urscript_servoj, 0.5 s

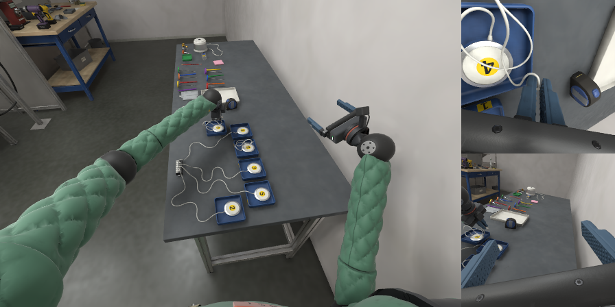R joints 3 10 22 131 49 -57 133, 694 -396 1167, 96 27 -7, 28 -88 37, 110. L joints 58 11 -62 60 -142 61 126, 1050 -26 911, 51 -15 -85, 85 -10 52, 7. Torso joints 830. Camera 144 -11 1588, 67 -6 -74, -9 -100 0
servoj([0.0441, 0.1726, 0.3916, 2.2864, 0.8485, -0.9922, 2.3271]) # right
rq_move(0) # right
servoj([1.0163, 0.1877, -1.0736, 1.0420, -2.4764, 1.0731, 2.2007]) # left
rq_move(239) # left
set_torso([0.830])

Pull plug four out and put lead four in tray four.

servoj([0.0449, 0.1737, 0.3920, 2.2826, 0.8522, -0.9910, 2.3253]) # right
servoj([0.9664, 0.2883, -1.0705, 1.1751, -2.4769, 1.1349, 2.2349]) # left
rq_move(254) # left
